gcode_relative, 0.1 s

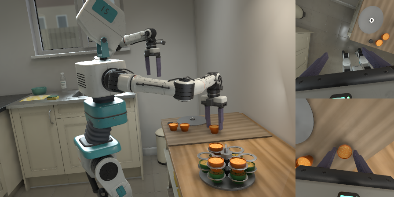R 519 -356 905, 0 0 -100, 23 -97 0, 64. L 428 104 1166, 0 0 -100, 0 -100 0, 128. Base. Camera -367 -1338 1373, 44 87 -22, 88 -47 -8

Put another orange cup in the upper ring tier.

T1 G91 G1 X0.0 Y0.0 Z0.0 A0.0 B0.0 C0.0 S50.1
